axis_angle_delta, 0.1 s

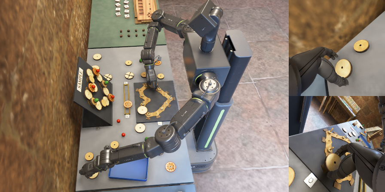R 295 -108 41, 0 0 -100, -18 98 0, 55, tips 13 6 104, 20 74 105, 5 74 105, -8 35 47, -18 35 43. L 660 436 31, 0 0 -100, -100 -1 0, 73, tips 13 3 104, 20 -82 105, 5 -82 105, -8 -34 55, -18 -32 50. Base. Camera 435 893 1259, -5 -60 -80, -100 8 1

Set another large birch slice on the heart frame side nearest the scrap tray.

right position: 0.0 -0.1 -0.7; gripper: 4.0; thumb: 0.1 1.6 -0.1; index: -0.1 -0.9 0.0; middle: 0.0 -0.8 -0.1; ring: 0.0 0.0 0.0; little: 0.0 0.0 0.0
left gripper: 7.3; thumb: 0.0 0.0 0.0; index: 0.0 0.0 0.0; middle: 0.0 0.0 0.0; ring: 0.0 0.0 0.0; little: 0.0 0.0 -0.1
base: 0.0 0.0 0.0
